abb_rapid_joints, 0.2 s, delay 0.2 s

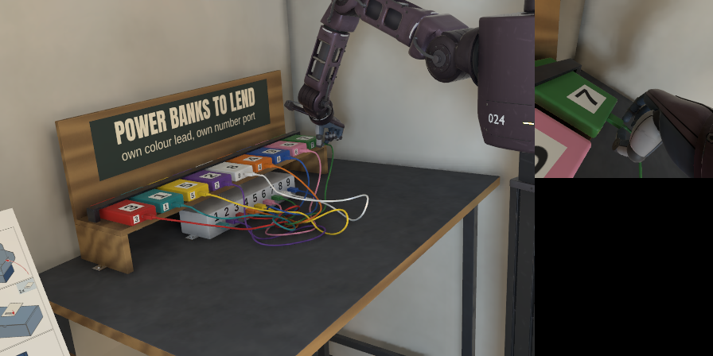R joints 0 119 -79 99 -98 46 -13, 38 -650 937, -1 -24 -97, -94 -34 9, 4, tips 14 27 90, 15 52 91, 6 36 58, -8 35 51, -18 34 46. Torso joints 692. Base. Camera 960 603 1322, -48 -83 -29, -85 52 -9
MoveAbsJ [-0.5,119.2,-78.8,98.5,-98.1,46.0,-13.4], vmax, fine, tool0;
g_MoveTo 4.5;
Set_thumb [13.8,27.0,90.1];
Set_index [14.9,52.1,91.2];
Set_middle [5.7,36.1,57.9];
Set_ring [-8.2,34.6,51.2];
Set_little [-18.2,33.7,46.3];
Set_torso [692.4];
Set_base [0.0,0.0,0.0];

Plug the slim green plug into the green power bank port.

MoveAbsJ [-0.2,120.4,-79.3,99.9,-97.8,45.5,-13.6], vmax, fine, tool0;
g_MoveTo 10.4;
Set_thumb [14.4,22.6,90.5];
Set_index [14.1,56.2,91.3];
Set_middle [4.7,37.0,62.4];
Set_ring [-8.2,34.2,54.0];
Set_little [-18.0,33.4,47.8];
Set_base [-0.1,0.1,0.0];
